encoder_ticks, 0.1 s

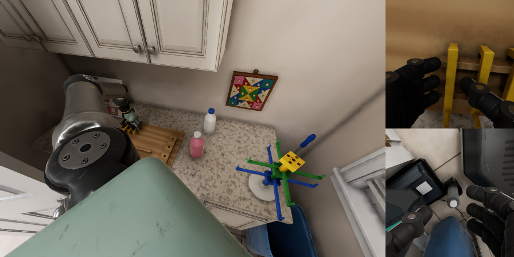R joints 13 30 -123 49 4 -17 27, 62 -326 559, -1 0 -100, 0 100 0, 40, tips 0 -30 145, 23 28 146, 0 28 146, -23 28 146. L joints 89 85 -137 51 -49 32 6, 262 792 977, 1 -5 -100, -49 87 -5, 22, tips 0 21 145, 23 -19 147, 0 -19 147, -23 -19 147. Torso joints 937. Base. Head 45 48. Camera 109 58 1662, 47 47 -74, 70 -71 0
2190,2385,647,2609,2096,1849,2356,40,0,-30,145,23,28,146,0,28,146,-23,28,146,3056,3010,485,2623,1491,2408,2118,22,0,21,145,23,-19,147,0,-19,147,-23,-19,147,937,0,0,2048,2556,2594

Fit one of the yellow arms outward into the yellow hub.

2188,2382,648,2603,2096,1852,2356,40,0,-30,145,23,28,146,0,28,146,-23,28,146,2925,3000,601,2606,1510,2413,2125,23,0,21,145,23,-19,147,0,-19,147,-23,-19,147,938,0,0,2048,2555,2594
